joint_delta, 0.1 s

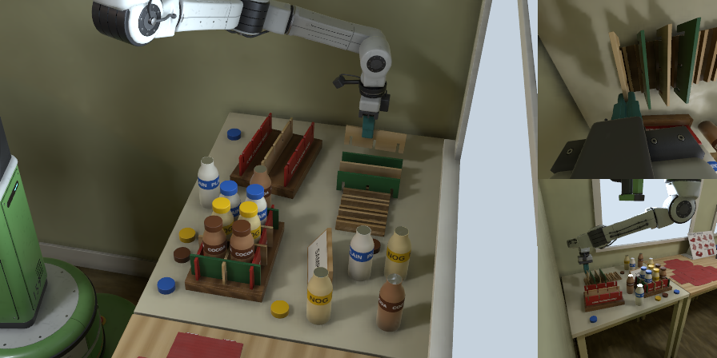R joints -56 71 97 55 -77 -74 10, 867 232 912, 0 0 -100, -21 -98 -1, 5. Torso joints 564. Base. Camera 627 -1355 2029, -1 78 -63, 100 1 0

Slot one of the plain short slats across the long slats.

R489526498532483476486495 T499 B500500500
